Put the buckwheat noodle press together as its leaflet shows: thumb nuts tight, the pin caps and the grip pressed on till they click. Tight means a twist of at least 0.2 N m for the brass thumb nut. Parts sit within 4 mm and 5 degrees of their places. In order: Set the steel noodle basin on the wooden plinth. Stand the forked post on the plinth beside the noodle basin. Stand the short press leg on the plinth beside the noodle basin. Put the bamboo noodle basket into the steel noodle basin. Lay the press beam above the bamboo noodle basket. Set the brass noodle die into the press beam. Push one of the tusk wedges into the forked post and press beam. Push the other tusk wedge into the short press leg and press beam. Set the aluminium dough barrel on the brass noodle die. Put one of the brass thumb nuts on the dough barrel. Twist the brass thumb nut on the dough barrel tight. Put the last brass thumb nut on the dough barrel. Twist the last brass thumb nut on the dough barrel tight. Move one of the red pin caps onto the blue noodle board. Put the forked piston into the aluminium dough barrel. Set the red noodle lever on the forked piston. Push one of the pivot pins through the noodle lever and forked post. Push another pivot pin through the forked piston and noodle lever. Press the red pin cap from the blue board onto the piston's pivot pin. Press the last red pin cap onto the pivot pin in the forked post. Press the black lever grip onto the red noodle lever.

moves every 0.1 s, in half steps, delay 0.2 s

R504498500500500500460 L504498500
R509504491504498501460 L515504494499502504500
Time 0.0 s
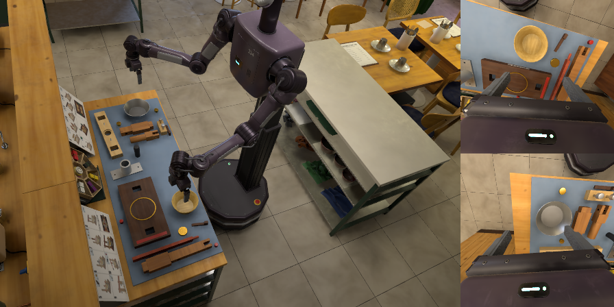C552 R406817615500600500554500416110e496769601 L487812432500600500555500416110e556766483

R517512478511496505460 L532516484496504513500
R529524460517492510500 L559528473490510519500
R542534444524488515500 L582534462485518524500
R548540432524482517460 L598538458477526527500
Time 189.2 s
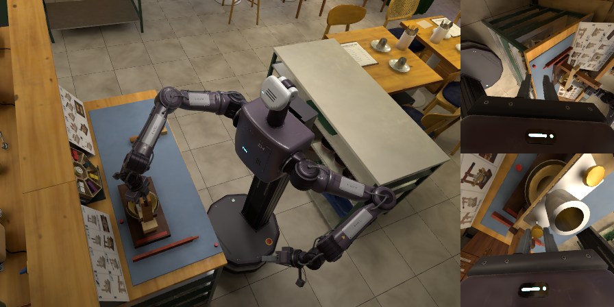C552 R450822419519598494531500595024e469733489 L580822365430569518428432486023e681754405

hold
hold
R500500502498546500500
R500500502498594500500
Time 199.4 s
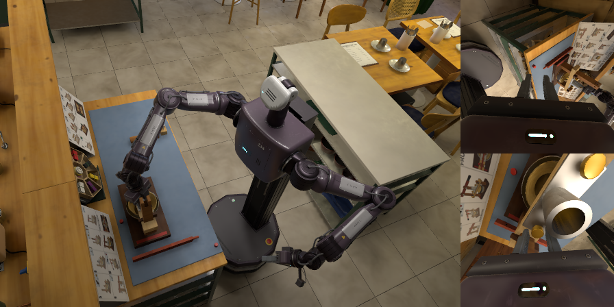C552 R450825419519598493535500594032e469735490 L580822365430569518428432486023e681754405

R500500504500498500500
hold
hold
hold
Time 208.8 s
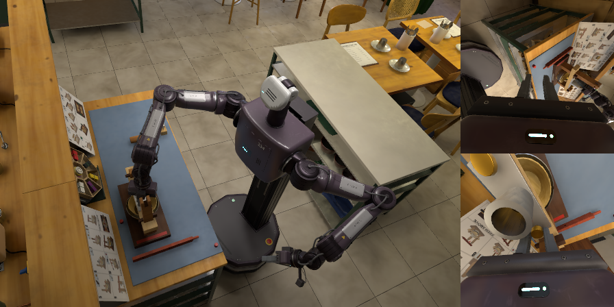C552 R449825419496598481598500481025e463745504 L580822365430569518428432486023e681754405

R500500502498516500500
R502500502498468500500
R502500502500430500500
R500498502500416500500
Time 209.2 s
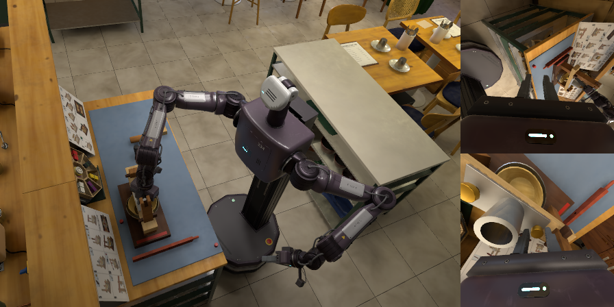C552 R450826418493598481595500469035e463745504 L580822365430569518428432486023e681754405

R502498504500412500500
R502498504500412500500e505482479
R502498504500414500500
R502498502500412500500
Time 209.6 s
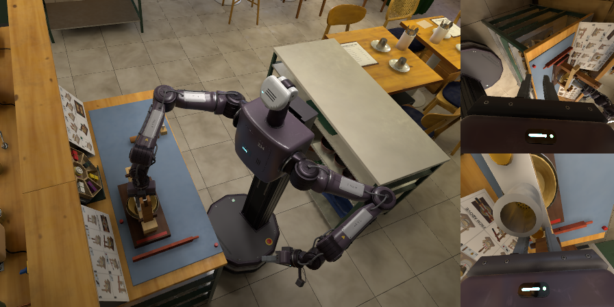C552 R450826419507598481594500534032e464743502 L580822365430569518428432486023e681754405

R502500504500412500500
R502498504500414500500e518476449
R502498504500418500484
R500498504498446500500
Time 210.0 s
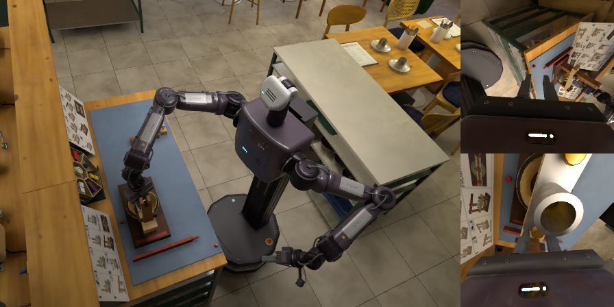C552 R450826419517598490553500585032e467738493 L580822365430569518428432486023e681754405

R500500504500478500500
R500498504500494502500
hold
hold
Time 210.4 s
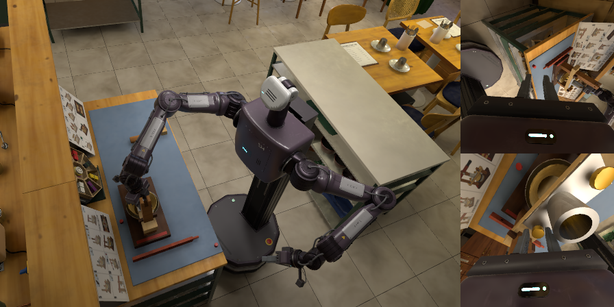C552 R450825419519598495529499596025e469736488 L580822365430569518428432486023e681754405

hold
hold
hold
R498498500498538500500
R498500500498576500500
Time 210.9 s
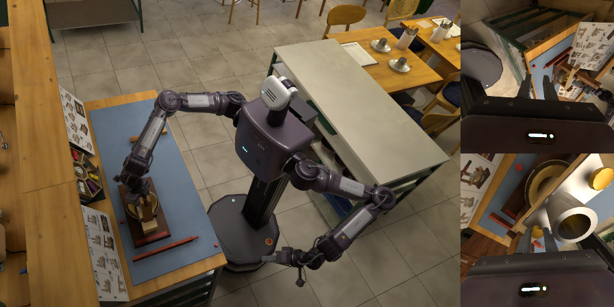C552 R450825419519598495529500596025e469736488 L580822365430569518428432486023e681754405

R498500500498588500500
R498500500498588500500
R498500500498588500500e490516533
R498498502498586500500
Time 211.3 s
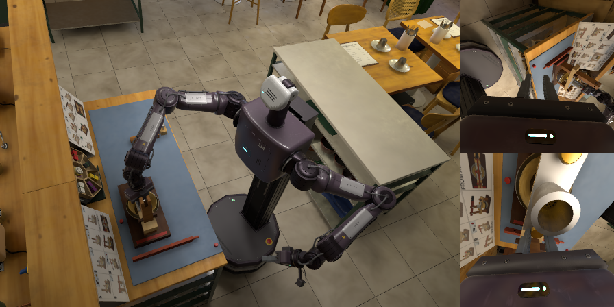C552 R450826419512598485579500561025e465741498 L580822365430569518428432486023e681754405

R498498502498586500500
R498500502498588498500
R498500502500588498500
R500500502500582500510e501502492
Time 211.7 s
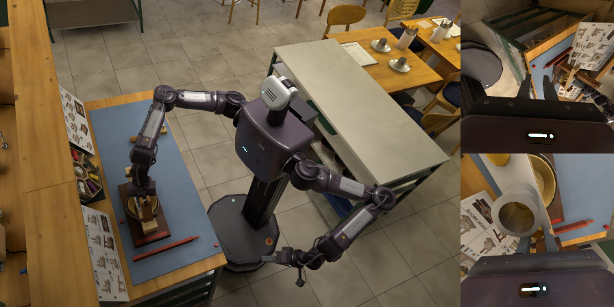C552 R450826418499598480600500498025e463745504 L580822365430569518428432486023e681753405

R500498502500554500507
R500498502500516498500e501492496
R502500502500468498500e502484500
R502500504500430500500
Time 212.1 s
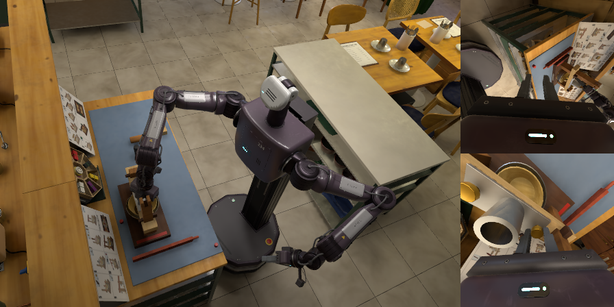C552 R449825418492598482591500459035e464744503 L580822365430569518428432486023e681753405

R502498504500416500500
R500498504500414500500e504484487
R502500502498412500500
R502498502498412500500
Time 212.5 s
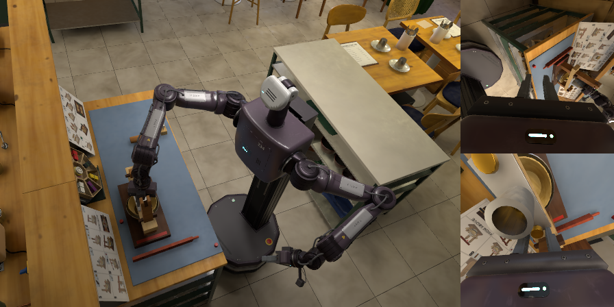C552 R450826418503598481598500517032e464741502 L580822365430569518428432486023e681754405

R502498504500414500500
R502498504500414500500
R502498504500412500500
R502500504500418502484
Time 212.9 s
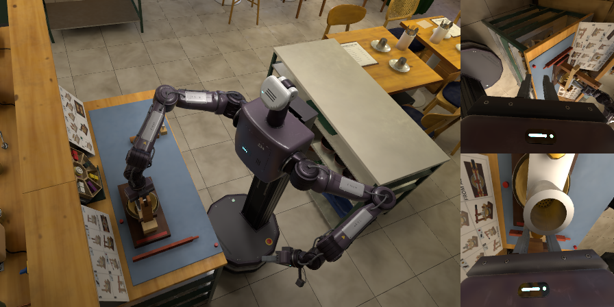C552 R450826418515598487566500575032e466738495 L580822365430569518428432486023e681754405

R500498504500448502500
R500498504500484500500
R500500504500530500500
R500500500498568500500
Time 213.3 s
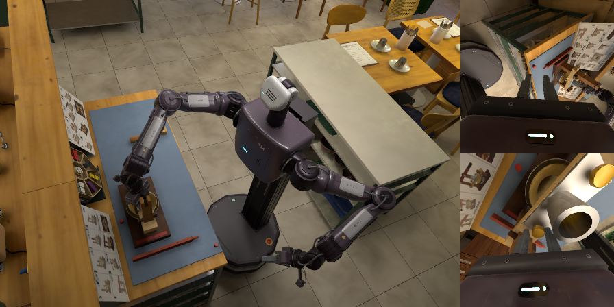C552 R450825419519598494532499595025e469735489 L580822365430569518428432486023e681754405

R498500500498586500500
R498500500498588500500e485518544
R498500500500588500500
R498500500500588500500
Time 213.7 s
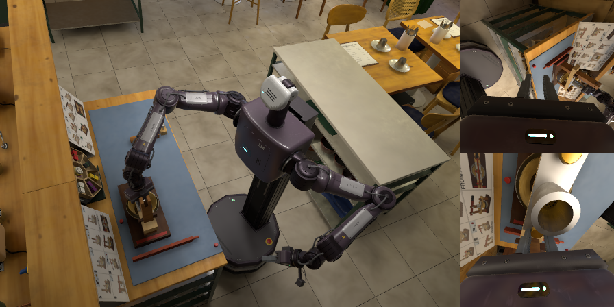C552 R450825418512598485579500561025e465739498 L580822365430569518428432486023e681754405

R498500502498588500500
R498500502498586498500e496514515
R498500502498586498500
R500500502500582500510
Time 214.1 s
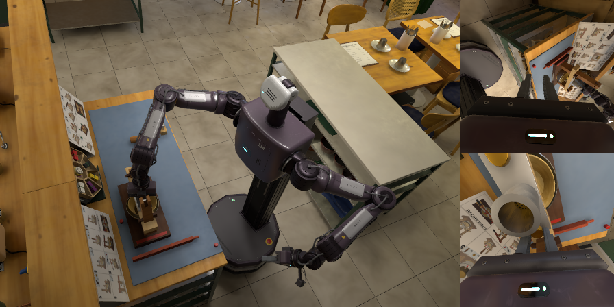C552 R450825418499598480600500498025e464743503 L580822365430569518428432486023e681754405

R500500502500554500507
R500500502498516498500
R502500502498468498500
R502500502500430500500e502488498
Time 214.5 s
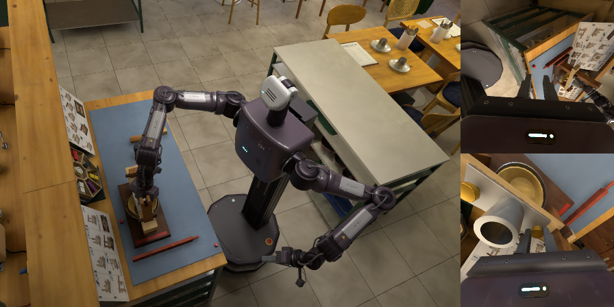C552 R449825418492598482591500460025e463745503 L580822365430569518428432486023e681754405

R500500502500416500500
R502498502500414500500
R504498503500412500500
R502498504500412500500e508480471
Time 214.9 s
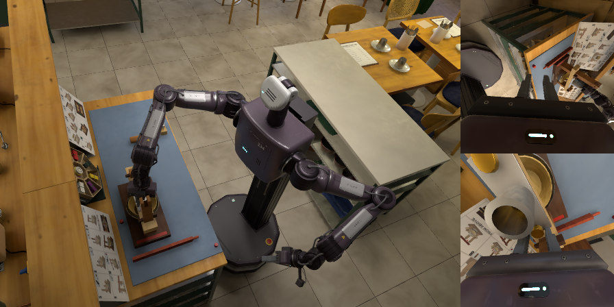C552 R450826418503598481598500517032e464742502 L580822365430569518428432486023e681754405

R502500504500412500500
R502498504498412500500
R502498504500414500500
R500498504500420500484
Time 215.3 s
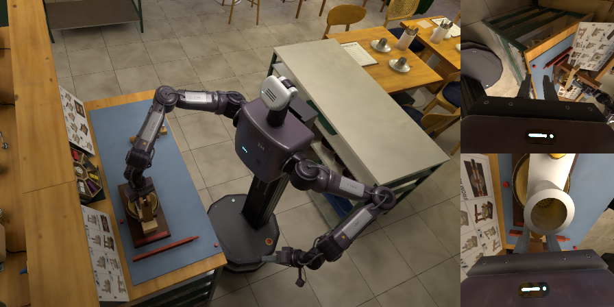C552 R450826418515598487566500575032e466738496 L580822365430569518428432486023e681754405

R500498504500448500500
R500498504500478500500
hold
R500500500498498502500
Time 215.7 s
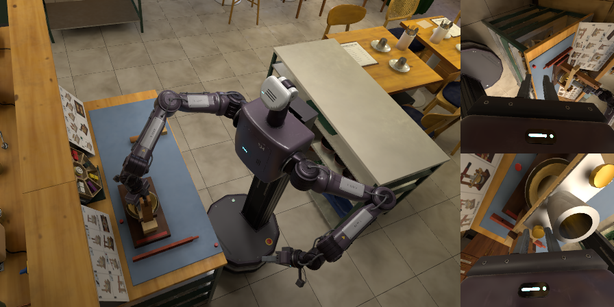C552 R450826419519598495530499595025e469736488 L580822365430569518428432486023e681754405

hold
R498500500498500500500
hold
hold
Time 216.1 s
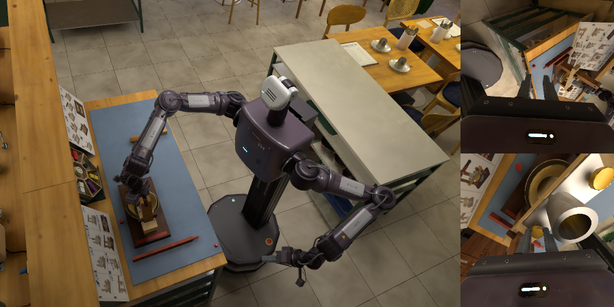C552 R450826419519598495529499596025e469736488 L580822365430569518428432486023e681754405

hold
R500500500498538500500e491504523
R498500500498576500500
R498500500498588500500
R498500500498588500500
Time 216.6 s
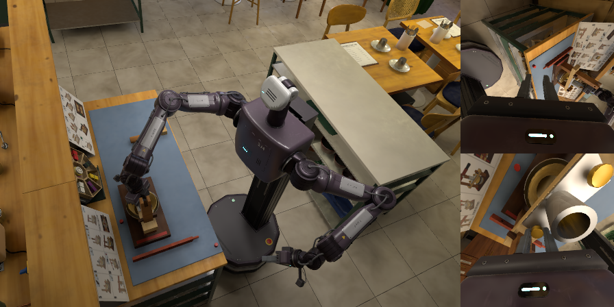C552 R450826419518598491548499588025e467737493 L580822365430569518428432486023e681754405

R498500500498588500500
R498500500500586500500e492518529
R498500502500586500500
R498500502498588500500
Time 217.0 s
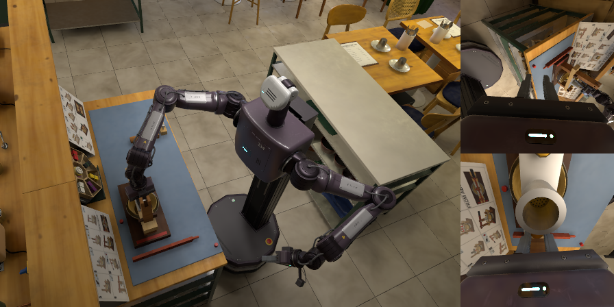C552 R450826418508598482592500539025e464742501 L580822365430569518428432486023e681753405

R498500502498588500500e499508504
R500500502500580500510
R500500502500552500507
R502500502500516500500
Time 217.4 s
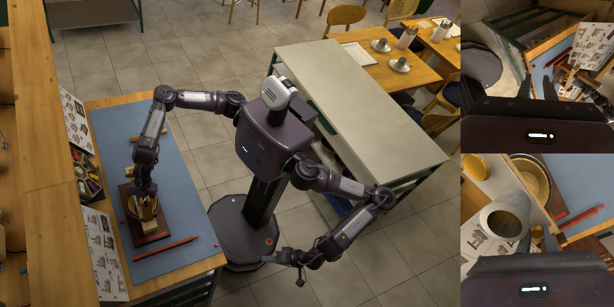C552 R449826418495598481596500474025e464744503 L580822365430569518428432486023e681754405

R502500502500470500500
R502500502500430500500
R500498504500414500500
R500498504500414500500e503486492
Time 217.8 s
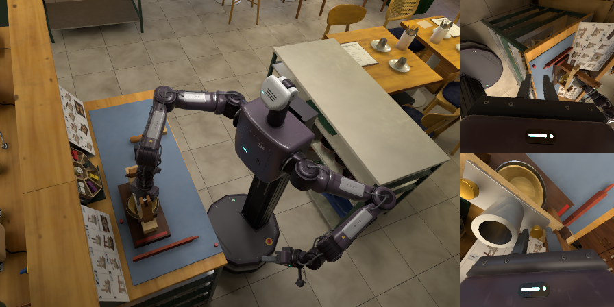C552 R450826418495598481597500476033e464744503 L580822365430569518428432486023e681754405

R502498504500414500500
R502498502500412500500
R502498502500412500500e511478462
R502500504500414500500
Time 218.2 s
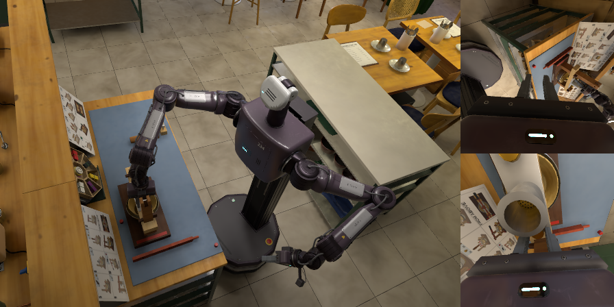C552 R450826418508598482591500542032e465741500 L580822365430569518428432486023e681754405

R502498504500414500500
R502498504500418500484
R500498504498446500500
R500498504498484500500
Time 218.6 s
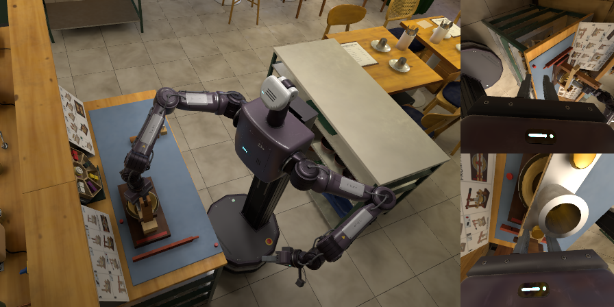C552 R450826418518598491546500589032e468737490 L580822365430569518428432486023e681754405

R500500504500532500500
R500500502500568500500
R498500500500584500500e483520544
R498500500500588500500
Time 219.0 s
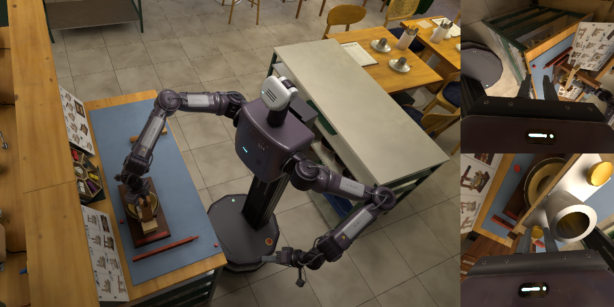C552 R450826419517598491548500588025e467738493 L580822365430569518428432486023e681754405

R498500500500588500500
R498500500498588500500e492516531
R498500500498588498500
R498500502498586498500
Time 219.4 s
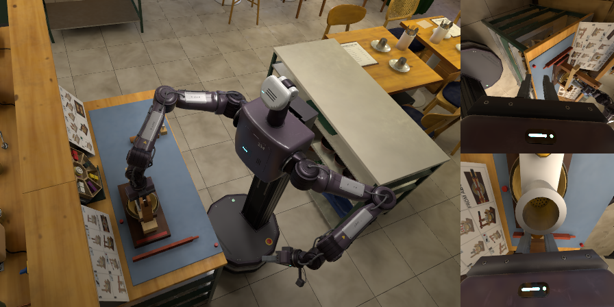C552 R450826418507598482592500539025e464742502 L580822365430569518428432486023e681754405

R500500502500586500500
R500500502500582500510
R500500502500554500507e501502492
R502498502500516498500
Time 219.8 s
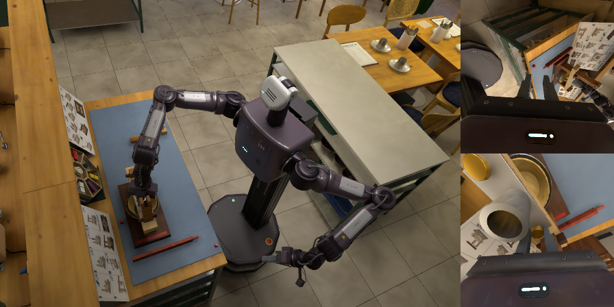C552 R449826418494598481596501474025e463746503 L580822365430569518428432486023e681754405

R502500502500468498500
R502500502500430500500
R500498504498416500500
R500498504498414500500e503486492
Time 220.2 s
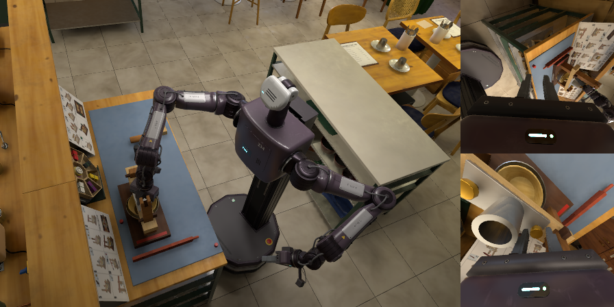C552 R450826418496598481597500476032e464745503 L580822365430569518428432486023e681754405

R502498502500412500500
R504498501500412500500
R502498504500414500500
R502500504500412502500e514478454
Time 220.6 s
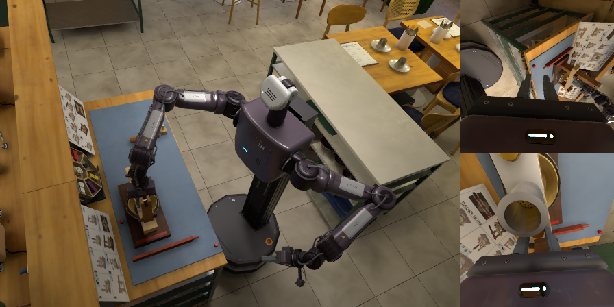C552 R450826418509598482591500542032e465741500 L580822365430569518428432486023e681754405

R502500504500412502500
R500498504500418500484
R500498504500448500500
R500498504500478500500
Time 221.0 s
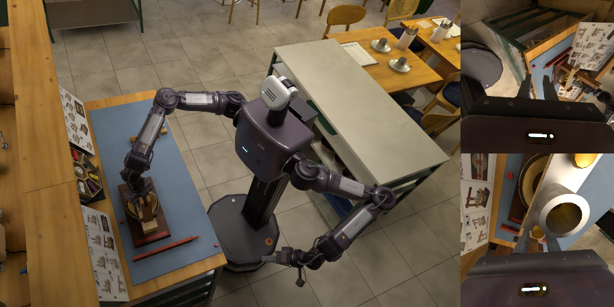C552 R450826418517598491545500589032e468737490 L580822365430569518428432486023e681753405

hold
hold
hold
R500500500498500500500
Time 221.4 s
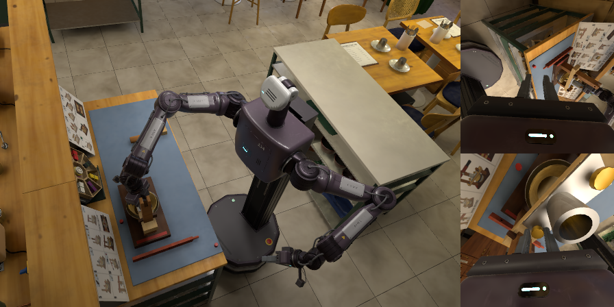C552 R450826419519598495530499595025e469736488 L580822365430569518428432486023e681753405

hold
hold
R500500500498536500500
R500500498498574500500
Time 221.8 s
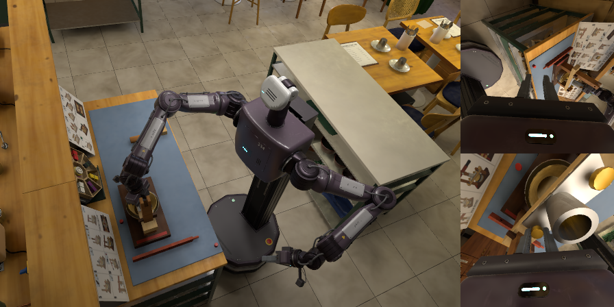C552 R450826419519598495530499595025e469736488 L580822365430569518428432486023e681753405

R498500500498588500500e483518544
R498500500498588500500
R498500500498588500500
R498500500498588500500
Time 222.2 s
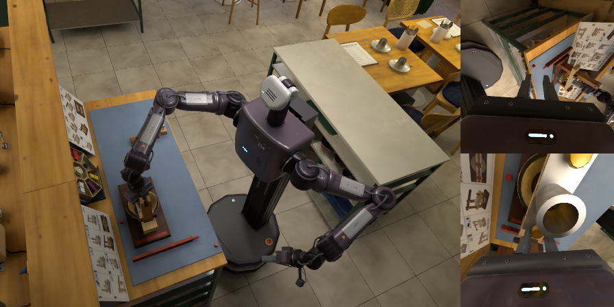C552 R450826418513598486574500568025e465740498 L580822365430569518428432486023e681754405

R498500500498588500500
R498500500498588500500e497510510
R500500500500586500500
R500500502500582500510
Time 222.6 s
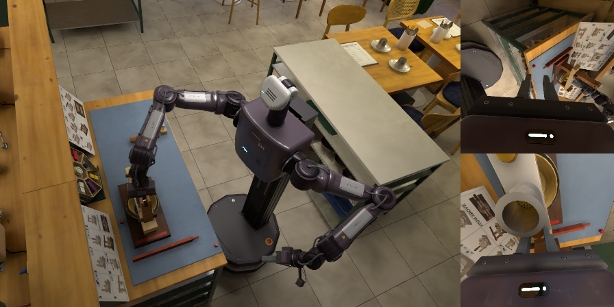C552 R450826418501598480600500506025e464744503 L580822365430569518428432486023e681754405

R500500502498554500507
R502500502498516500500
R502500502500468500500
R502500502500430500500
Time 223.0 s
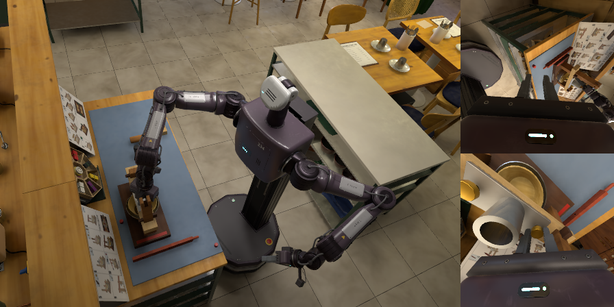C552 R449826418492598482591500459025e463746503 L580822365430569518428432486023e681754405

R502498502500416500500e502486498
R502498504500412500500
R502498502500412500500
R502500504500412500500
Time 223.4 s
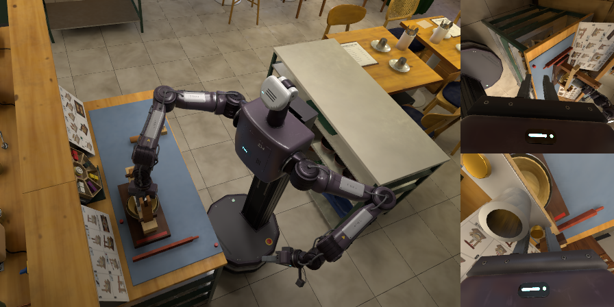C552 R450826418502598480600500509032e464743503 L580822365430569518428432486023e681754405

R500498504500414500500e511480460
R502498504500414500500
R502498504500412500500
R502500504500418500484
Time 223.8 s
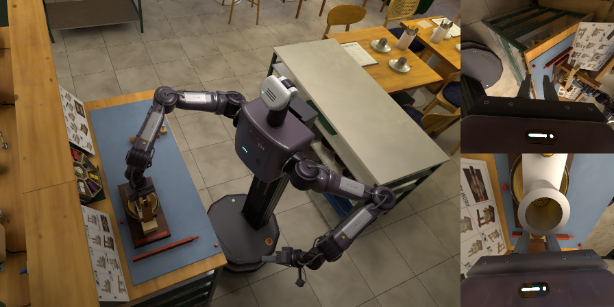C552 R450826418514598486572500569032e466739495 L580822365430569518428432486023e681754405

R500498502498448500500
R500498504498484500500
R499498504498530502500
R498498500500568500500e486512536
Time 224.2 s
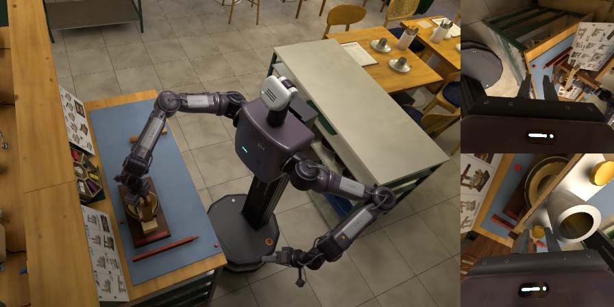C552 R450826418519598494532500595025e468737489 L580822365430569518428432486023e681754405

R498498500500586500500
R498498500500590500500
R498498502498588500500
R498498502498586500500
